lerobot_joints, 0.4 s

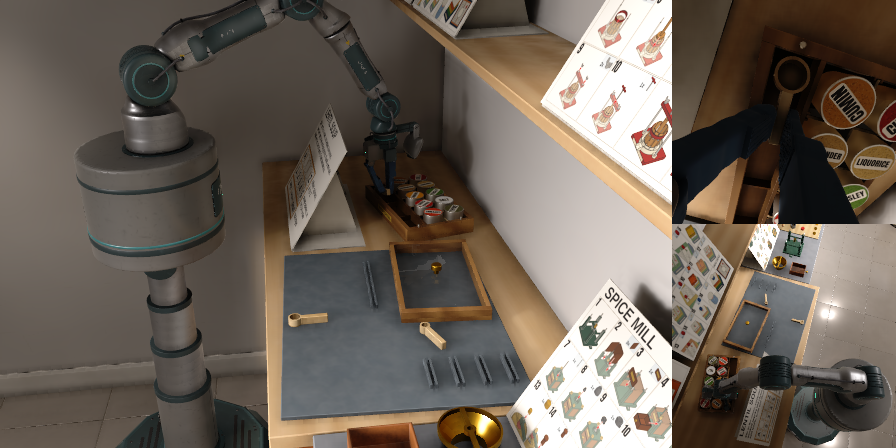R joints -15 63 86 -1 28 94, 631 157 54, 5 1 -100, 98 19 5, 10. Torso joints 410. Base. Camera 321 -1683 847, 8 90 -43, 99 -10 -4
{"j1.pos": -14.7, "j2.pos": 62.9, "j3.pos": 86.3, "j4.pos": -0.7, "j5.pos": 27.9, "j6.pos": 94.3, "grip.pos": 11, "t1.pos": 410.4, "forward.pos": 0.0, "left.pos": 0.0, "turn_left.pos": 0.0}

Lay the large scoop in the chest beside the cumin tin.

{"j1.pos": -14.9, "j2.pos": 63.9, "j3.pos": 85.8, "j4.pos": -0.7, "j5.pos": 27.2, "j6.pos": 94.5, "grip.pos": 0, "t1.pos": 410.4, "forward.pos": 0.0, "left.pos": 0.2, "turn_left.pos": 0.0}
